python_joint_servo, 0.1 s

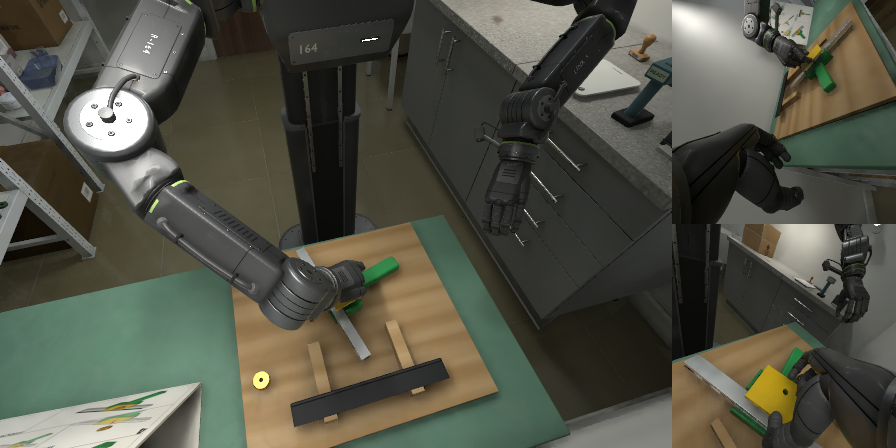R joints 74 32 -103 74 124 -65 -77, 462 -108 53, -21 -8 -97, -31 95 -1, 28, tips 13 13 91, 13 69 91, 5 38 53, -9 36 47, -19 35 43. L joints 70 72 -103 127 24 -34 33, 440 210 103, 28 11 -95, -64 76 -10, 32, tips 12 -17 104, 18 -61 105, 3 -61 105, -11 -62 102, -23 -63 92. Torso joints 820. Base. Camera 745 -173 613, -60 15 -79, 26 96 -2
right.servo_j([1.286, 0.561, -1.792, 1.292, 2.163, -1.137, -1.336])
right.gripper.move(0.028)
right.move_thumb(0.013, 0.013, 0.091)
right.move_index(0.013, 0.069, 0.091)
right.move_middle(0.005, 0.038, 0.053)
right.move_ring(-0.009, 0.036, 0.047)
right.move_little(-0.019, 0.035, 0.043)
left.servo_j([1.214, 1.257, -1.793, 2.225, 0.425, -0.596, 0.569])
left.gripper.move(0.032)
left.move_thumb(0.012, -0.017, 0.104)
left.move_index(0.018, -0.061, 0.105)
left.move_middle(0.003, -0.061, 0.105)
left.move_ring(-0.011, -0.062, 0.102)
left.move_little(-0.023, -0.063, 0.092)
torso.move(0.820)
base.move(0.000, 0.000, 0.000)

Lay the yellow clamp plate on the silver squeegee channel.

right.servo_j([1.269, 0.549, -1.791, 1.269, 2.158, -1.131, -1.350])
right.gripper.move(0.014)
right.move_thumb(0.013, 0.020, 0.089)
right.move_index(0.014, 0.059, 0.089)
right.move_middle(0.005, 0.037, 0.054)
right.move_little(-0.018, 0.035, 0.044)
left.servo_j([1.214, 1.257, -1.793, 2.224, 0.426, -0.595, 0.569])
left.move_thumb(0.013, -0.016, 0.104)
left.move_ring(-0.011, -0.063, 0.102)
left.move_little(-0.023, -0.064, 0.092)
